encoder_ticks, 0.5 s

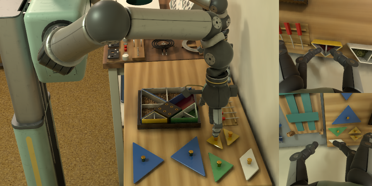R joints -34 134 29 103 -67 31 43, 513 -386 254, 0 0 -100, 0 100 0, 40, tips 0 -30 145, 23 100 131, 0 28 146, -23 100 131. L joints 95 28 -116 67 -65 18 41, 647 225 57, 0 -11 -99, 1 99 -11, 23, tips 0 21 145, 23 -102 129, 0 -19 147, -23 -102 129. Torso joints 773. Camera 306 -1386 1036, 0 84 -55, 100 -3 -4
1658,3575,2379,3218,1281,2401,2541,40,0,-30,145,23,100,131,0,28,146,-23,100,131,3131,2363,727,2805,1306,2256,2516,23,0,21,145,23,-102,129,0,-19,147,-23,-102,129,773

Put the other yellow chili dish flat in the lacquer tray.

1659,3575,2379,3219,1281,2401,2541,40,0,-30,145,23,104,127,0,28,147,-23,104,127,3107,2355,724,2792,1322,2244,2513,7,0,14,145,23,-102,130,0,-10,147,-23,-102,130,773
